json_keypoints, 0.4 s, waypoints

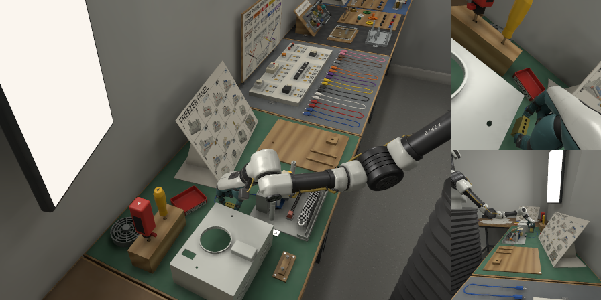R 581 -432 55, 0 0 -100, 71 -71 0, 14, tips 15 26 124, 15 66 125, 7 44 64, -9 41 57, -21 40 52. Base. Camera 814 304 927, -22 -73 -64, -95 32 -3
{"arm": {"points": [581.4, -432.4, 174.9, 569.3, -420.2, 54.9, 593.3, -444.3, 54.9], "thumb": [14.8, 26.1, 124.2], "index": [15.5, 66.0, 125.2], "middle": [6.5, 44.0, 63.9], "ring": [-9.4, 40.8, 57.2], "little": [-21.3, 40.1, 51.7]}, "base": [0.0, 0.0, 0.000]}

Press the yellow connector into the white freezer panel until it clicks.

{"arm": {"points": [509.7, -423.4, 239.2, 502.1, -415.8, 119.3, 516.4, -430.2, 119.2], "thumb": [19.6, 66.0, 105.9], "index": [22.5, 26.6, 105.2], "middle": [6.5, 45.0, 63.0], "ring": [-9.4, 40.9, 57.1], "little": [-20.9, 40.2, 51.5]}, "base": [0.2, -0.2, 0.000]}
